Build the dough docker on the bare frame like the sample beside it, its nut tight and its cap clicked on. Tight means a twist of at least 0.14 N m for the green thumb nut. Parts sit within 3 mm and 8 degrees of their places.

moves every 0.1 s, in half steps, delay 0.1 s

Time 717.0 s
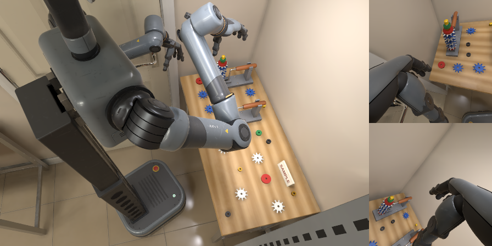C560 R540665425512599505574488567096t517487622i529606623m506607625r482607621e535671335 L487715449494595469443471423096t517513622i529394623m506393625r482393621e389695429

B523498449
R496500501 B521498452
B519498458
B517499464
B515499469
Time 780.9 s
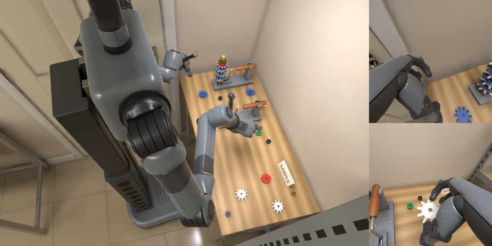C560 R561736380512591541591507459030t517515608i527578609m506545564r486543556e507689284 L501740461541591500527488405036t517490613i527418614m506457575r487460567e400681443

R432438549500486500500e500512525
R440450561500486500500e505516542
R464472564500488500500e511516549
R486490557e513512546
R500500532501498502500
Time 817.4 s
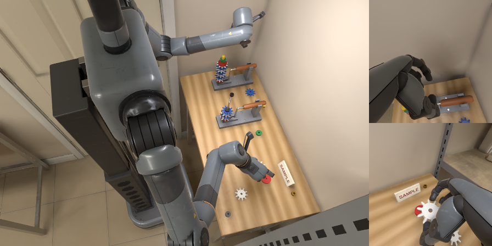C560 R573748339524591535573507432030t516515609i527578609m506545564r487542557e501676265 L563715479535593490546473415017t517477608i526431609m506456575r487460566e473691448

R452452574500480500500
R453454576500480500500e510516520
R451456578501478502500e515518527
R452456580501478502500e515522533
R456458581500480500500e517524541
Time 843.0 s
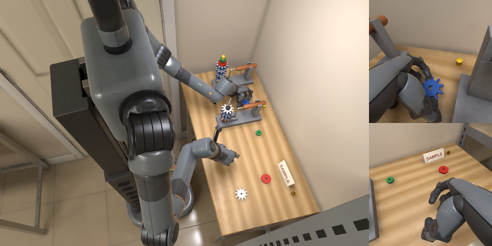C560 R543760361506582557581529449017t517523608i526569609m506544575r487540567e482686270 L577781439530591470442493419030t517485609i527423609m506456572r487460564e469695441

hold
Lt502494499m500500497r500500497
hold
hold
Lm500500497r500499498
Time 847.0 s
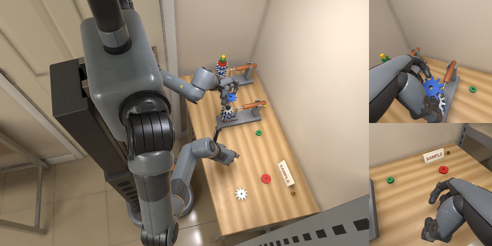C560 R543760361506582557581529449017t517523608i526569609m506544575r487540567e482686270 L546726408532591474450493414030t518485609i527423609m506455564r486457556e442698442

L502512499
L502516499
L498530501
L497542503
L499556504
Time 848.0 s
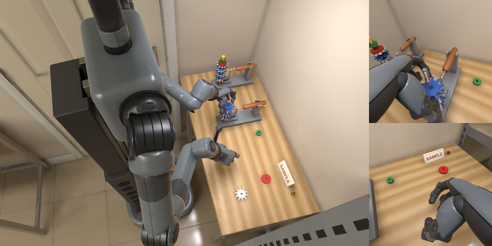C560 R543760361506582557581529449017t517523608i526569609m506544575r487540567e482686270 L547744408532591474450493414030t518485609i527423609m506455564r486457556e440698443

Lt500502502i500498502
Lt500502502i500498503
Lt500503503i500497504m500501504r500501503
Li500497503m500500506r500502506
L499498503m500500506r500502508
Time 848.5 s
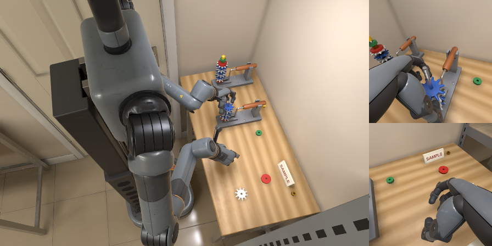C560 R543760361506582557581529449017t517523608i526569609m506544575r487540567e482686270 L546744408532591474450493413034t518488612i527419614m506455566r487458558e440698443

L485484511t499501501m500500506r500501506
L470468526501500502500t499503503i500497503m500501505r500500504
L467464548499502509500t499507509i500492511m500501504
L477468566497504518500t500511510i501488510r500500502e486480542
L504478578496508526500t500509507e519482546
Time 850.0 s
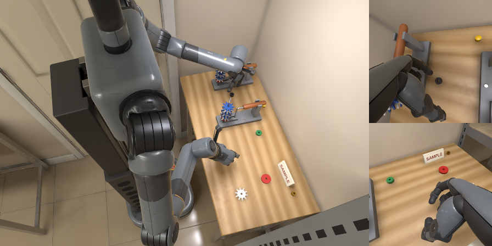C560 R543760361506582557581529449017t517523608i526569609m506544575r487540567e482686270 L559759448469589465450454426055t516502624i528405625m506456574r487459567e470688456

L498510501
hold
L498500501500500500500
hold
hold
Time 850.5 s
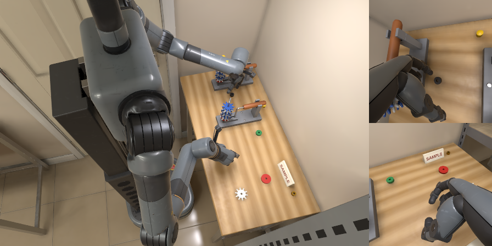C560 R543760361506582557581529449017t517523608i526569609m506544575r487540567e482686270 L558761448467588465451453427055t516502624i528405625m506456574r487459567e473688455

L501528502
L499554503
L498550501
L500532500
L500520500
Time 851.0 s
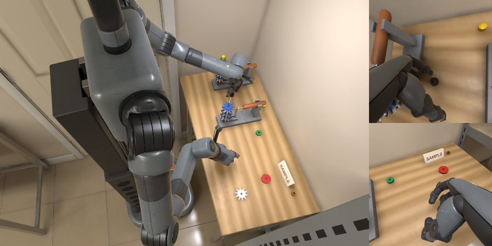C560 R543760361506582557581529449017t517523608i526569609m506544575r487540567e482686270 L558770448467588465451453427055t516502624i528405625m506456574r487459567e475688452

L496510499
L482502489e482504510
L466500479
L462502479
L467500481
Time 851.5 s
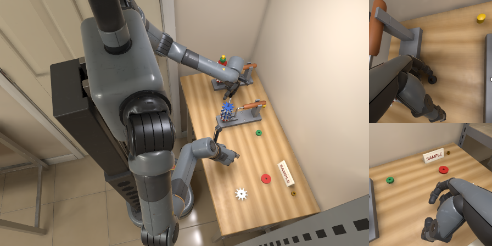C560 R543760361506582557581529449017t517523608i526569609m506544575r487540567e482686270 L555772446467588466451453427055t516502624i528405625m506456574r487459567e472689453

L482500489
L494500495
hold
hold
L487500493
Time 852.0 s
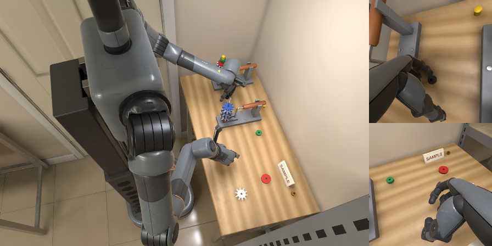C560 R543760361506582557581529449017t517523608i526569609m506544575r487540567e482686270 L550772444467588465451453427055t516502624i528405625m506456574r487459567e467691453

L474500485
L467500481
L469500481
L482500489
L495500497
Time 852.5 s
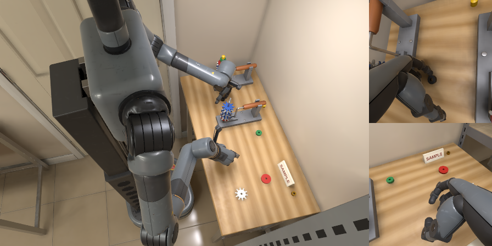C560 R543760361506582557581529449017t517523608i526569609m506544575r487540567e482686270 L544772440467588465451453427055t516502624i528405625m506456574r487459567e461692453

hold
hold
L492500496
L484500490
L479500488
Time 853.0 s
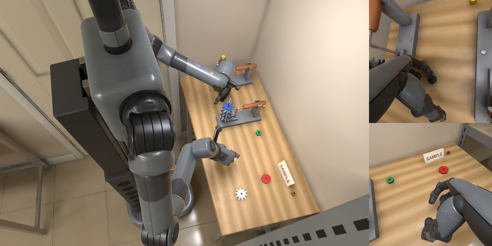C560 R543760361506582557581529449017t517523608i526569609m506544575r487540567e482686270 L543772439467588465451453427055t516502624i528405625m506456574r487459567e460693453

L479500488
L487500492
hold
hold
hold
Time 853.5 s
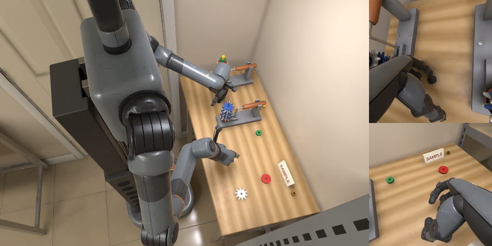C560 R543760361506582557581529449017t517523608i526569609m506544575r487540567e482686270 L539772437467588465451453427055t516502624i528405625m506456574r487459567e456693453

L500480500
L498462501501500497500t500498500i500501500
L495464504503494489500t500494498i499507497
L490474503502488480500t500490492i499510492e455498510
L483486507504484474500t500488487i499511488e444498507
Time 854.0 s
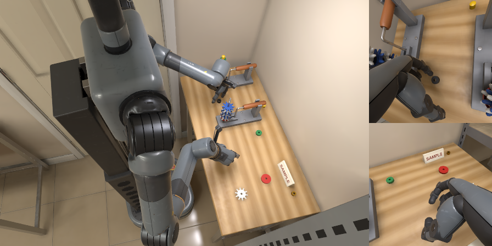C560 R543760361506582557581529449017t517523608i526569609m506544575r487540567e482686270 L539766437474590466451457425048t517497623i527411624m506456574r487459567e453693454

L481496512504484472500t500489486i499511487
L486506515504484472500t500490491i499511491
L493512513506484471500t501493497i500502499
L499516511506482471500t501497498i500502498r500500499
L503518510504482472500i500503499r500501500
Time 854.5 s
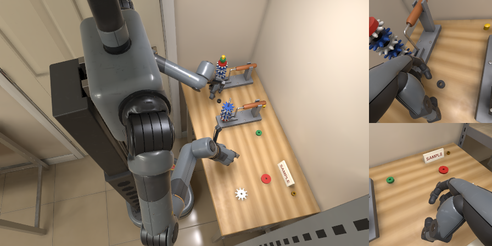C560 R543760361506582557581529449017t517523608i526569609m506544575r487540567e482686270 L537766441504595468453473416025t517481608i527425611m506456574r487459567e438693454

L505518509504484472500t500497499i500501498
L506520506506484473500t500498500i500501500
L506518505505486477500t500497500i500503499m500500499r500500499
L505512503502490480500t500500501i500502500m500500501r500499500
L503508501501494489500t500499500i500502500m500500501
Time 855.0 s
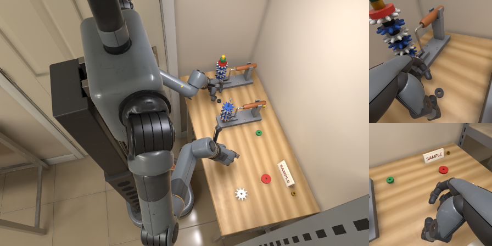C560 R543760361506582557581529449017t517523608i526569609m506544575r487540567e482686270 L539771443529592473461486409021t518479607i526427609m506456574r487460567e431695446

Lt500496499i500504499m500500498r500499498
L501500502t500500499i500501500m500499500r500501500
Lt500497499i500504499m500500499r500500499
L502504499t499501501i500499501m500500501r500500501
L508524493t500501501r500500501e518504496
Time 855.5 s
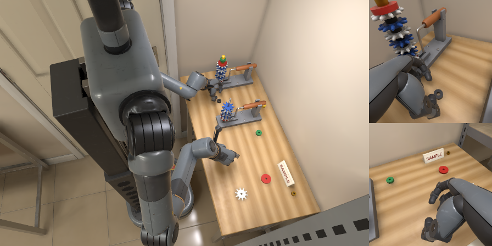C560 R543760361506582557581529449017t517523608i526569609m506544575r487540567e482686270 L540771443534591474463488408016t518476607i526432608m506456574r487460566e430695445

L515544489m500500501e531510490
L514546491t500501500e527510487
L505536496e517506488
L499522498e508502493
L498514501t500497500i500503500
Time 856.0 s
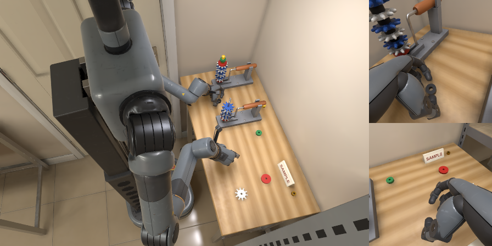C560 R543760361506582557581529449017t517523608i526569609m506544575r487540567e482686270 L542781441533591474463488408018t517478608i526430609m506456575r487460567e436697442

L500506500t500495500i500505500
L500504500
Lt500497500i500505500
L499504498t500498500i500504500
Li500504501
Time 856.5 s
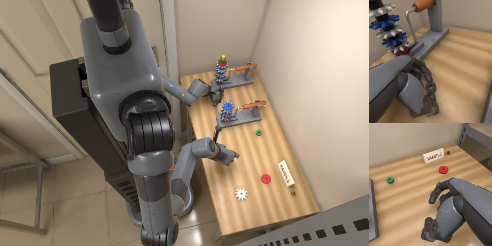C560 R543760361506582557581529449017t517523608i526569609m506544575r487540567e482686270 L542782442534591475463488408010t517473608i526436608m506456575r487460567e437697442

Lt500502500i500500501
L497502499t500500499i500502499m500500499r500500499
L497490499t501496498i500504498m500500497r500500497
L499474498
L505452490t500496499i499504499m500500497r500500497
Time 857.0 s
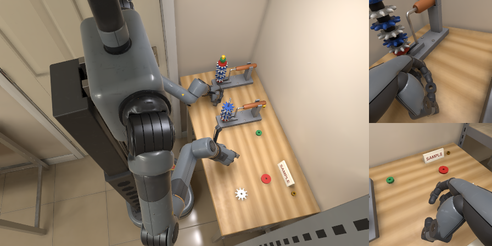C560 R543760361506582557581529449017t517523608i526569609m506544575r487540567e482686270 L542781441534591474463488408009t518472607i525438608m506456573r487460565e436697442

L509436481t500498500i500503500m500500497r500500497
L512418473500498500500t500499500m500500497r500500497e489496504
L513410467i500503499m500500497r500500497e492498502
L507406462500498500500t501498499m500500497r500499498e492500496
L501408462t501497499i500504498m500500497r500499498e491502492
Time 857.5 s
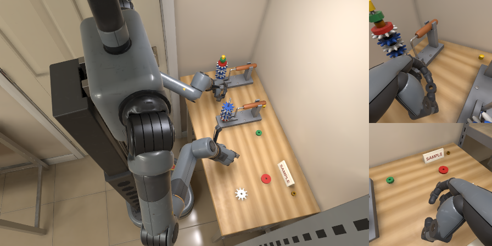C560 R543760361506582557581529449017t517523608i526569609m506544575r487540567e482686270 L544760435534591475464488408008t517472607i525438609m506456568r487460560e433697442

L492408463500498500500t501496499m500500497r500499498e491500490
L485408461i500505497m500500497r500499498e489500487
L478412457t501495498i500506497m500499498r500499498e486502483
L473416454500498500500e490504480
L479420448t501494498i500507497r500499499e503506476
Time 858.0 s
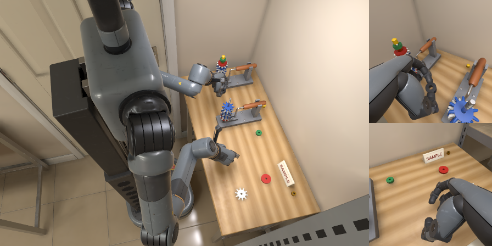C560 R543760361506582557581529449017t517523608i526569609m506544575r487540567e482686270 L540735424534590475465488407008t517471607i525438609m506455564r487458557e430697439

L490430442500498500500m500500499e518510469
L510456446e533512471
L527482460
L522496478t501496499i499506498
Lt501498499i500504498m500500501
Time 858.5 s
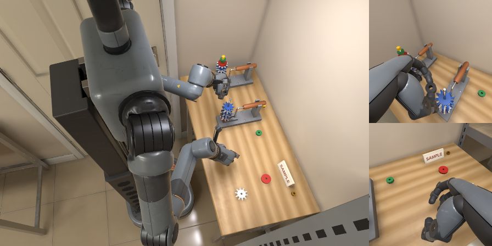C560 R543760361506582557581529449017t517523608i526569609m506544575r487540567e482686270 L541723412535590476466488407008t517471607i525438609m506455563r486457557e435699432

Lt501498500m500500502r500501501
Li500503498m500501503r500501502
hold
Lm500500502r500500502
L511506494504500501500
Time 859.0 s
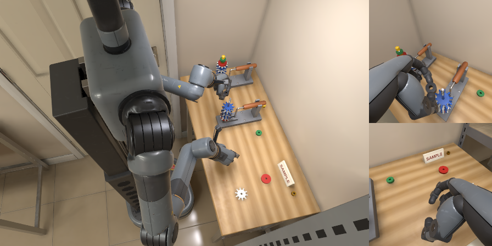C560 R543760361506582557581529449017t517523608i526569609m506544575r487540567e482686270 L542723411535590476466488407008t517472608i525438609m506456566r487458559e436700432

L529514485513500500500
L532516482513500500500
L517512488
L503510497
L498510501
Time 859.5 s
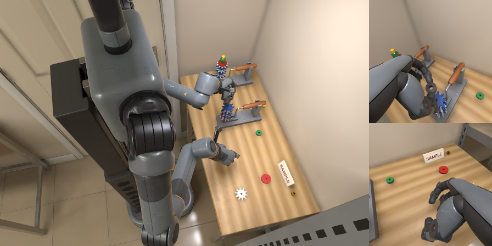C560 R543760361506582557581529449017t517523608i526569609m506544575r487540567e482686270 L547726408535592482466494406009t517472608i525438609m506455567r487458560e442700430

L497510503
L499514503
L500522500
L502532499
L500542500e497498509
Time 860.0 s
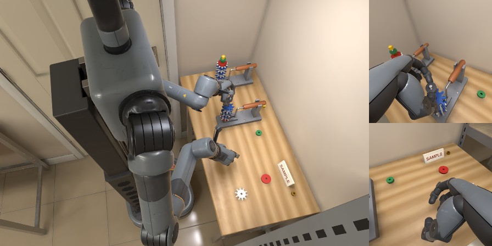C560 R543760361506582557581529449017t517523608i526569609m506544575r487540567e482686270 L547729408535592482466494406009t517472608i525438609m506455567r487458560e441700430

L499552503
L499550503
L499538503
L500522500t501499499i500502499
L500510500t500499500i500501500
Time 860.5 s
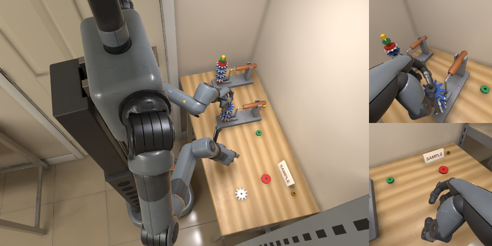C560 R543760361506582557581529449017t517523608i526569609m506544575r487540567e482686270 L547742409535592482466494406009t517472608i525438609m506455567r487458560e440700431

Lt500501500i500499500
Lt500502500i500498500
L500502500t500503500i500498499
Lt500504501i500497500
Lt500506501i501495500m500500503r500501503
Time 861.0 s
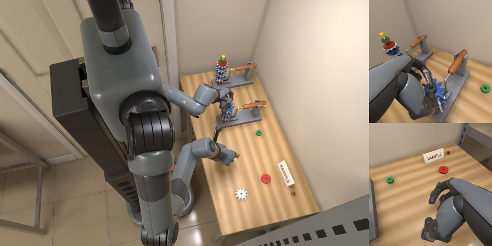C560 R543760361506582557581529449017t517523608i526569609m506544575r487540567e482686270 L547743409535592482466494406012t517474607i526436609m506455567r487458560e440700431

Lt500505500m500501505r500501505
Rt500499500i500501500 L500500500m500500505r500501505
R504492486499500498500t501494500i501507500 L486492509t500500499m500500504r500501504
R510480465497502497500t500489503i501511504 L467482521t500498500m500500503
R516480438492502496500 L462472546499496498500e458490528
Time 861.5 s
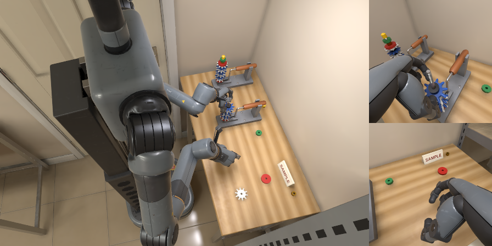C560 R544759359507582556581528449022t517520608i526573609m506544575r487540567e481685270 L545742410535592482466494406019t517479607i526431609m506456573r487460566e438700432

R519490414490502495500 L472464570497492499500e463488535
R524500404490504495500 L492458587494490500500t500499500m500500501e477488533
R526506404489504493500i500501500 L511454595493488498500e494492527
R528510403487504493500 L524454597493486498500e510496524
R529516405487504493500 L529454598491486499500e522498522
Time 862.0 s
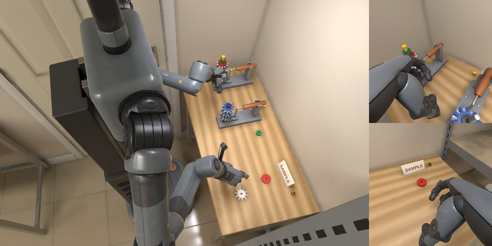C560 R550757335513587548581519444033t517512611i527581613m506544575r487540567e480674258 L542731431538591481474490404017t517477608i526431609m506456575r487460566e431697440

R530526409489504493500 L529454598491486499500e528498523
R528540416489504493500 L529452598493486498500e535496525
R523550440490504495500 L530452595494486500500e539496525
R518554471492502496500 L531454597492486501500e544494526
R511538494495500497500 L529456598491486499500e544492528
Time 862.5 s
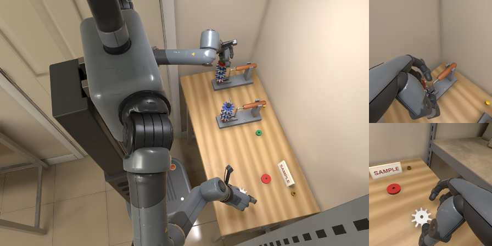C560 R557767313519590539580509440034t517512611i527581613m506544575r487540567e480670255 L550718457541589478486482403017t517477608i526431609m506456575r487460566e439696446

R504516501 L526454597493486498500e545490530
L521458586495488497500e540488527
L515466569496490499500
L509478541
L502492514500498500500
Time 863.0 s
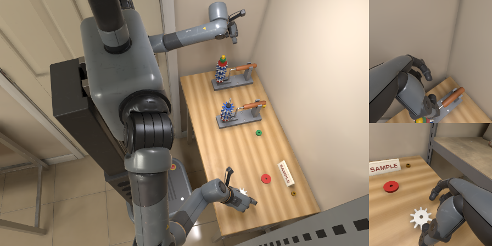C560 R558771313520591538580507440034t517512611i527581613m506544575r487540567e480673258 L557708480544587477496476403017t517477608i526431609m506456575r487460566e450693453

L501498502
hold
R498500501
R503516510
R510538520
